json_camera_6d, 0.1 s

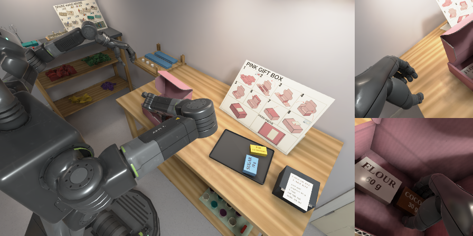R -36 15 948, 1 70 72, 78 -45 43, 60, tips 15 10 125, 21 84 126, 4 84 125, -13 84 122, -27 84 109. L -267 -303 941, 22 74 64, -86 45 -22, 34, tips 15 -22 125, 21 -72 126, 4 -71 125, -13 -72 122, -28 -74 109. Base. Camera 1530, 0 -70 -72
{"right": {"position": [-0.036, 0.015, 0.948], "rotation": [-0.622, -0.559, 0.549, 0.783, -0.448, 0.431], "gripper": 0.060, "thumb": [0.015, 0.010, 0.125], "index": [0.021, 0.084, 0.126], "middle": [0.004, 0.084, 0.125], "ring": [-0.013, 0.084, 0.122], "little": [-0.027, 0.084, 0.109]}, "left": {"position": [-0.267, -0.303, 0.941], "rotation": [0.452, 0.503, -0.737, -0.864, 0.453, -0.221], "gripper": 0.034, "thumb": [0.015, -0.022, 0.125], "index": [0.021, -0.072, 0.126], "middle": [0.004, -0.071, 0.125], "ring": [-0.013, -0.072, 0.122], "little": [-0.028, -0.074, 0.109]}, "base": [0.000, 0.000, 0.000]}

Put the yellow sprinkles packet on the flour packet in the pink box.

{"right": {"position": [-0.036, 0.010, 0.942], "rotation": [-0.623, -0.558, 0.548, 0.782, -0.449, 0.432], "gripper": 0.061, "thumb": [0.015, 0.009, 0.124], "index": [0.021, 0.085, 0.126], "middle": [0.004, 0.084, 0.125], "ring": [-0.013, 0.085, 0.122], "little": [-0.027, 0.087, 0.109]}, "left": {"position": [-0.267, -0.303, 0.941], "rotation": [0.452, 0.504, -0.736, -0.864, 0.453, -0.221], "gripper": 0.034, "thumb": [0.015, -0.022, 0.124], "index": [0.021, -0.072, 0.125], "middle": [0.003, -0.072, 0.125], "ring": [-0.012, -0.071, 0.122], "little": [-0.028, -0.074, 0.109]}, "base": [0.000, 0.000, 0.000]}
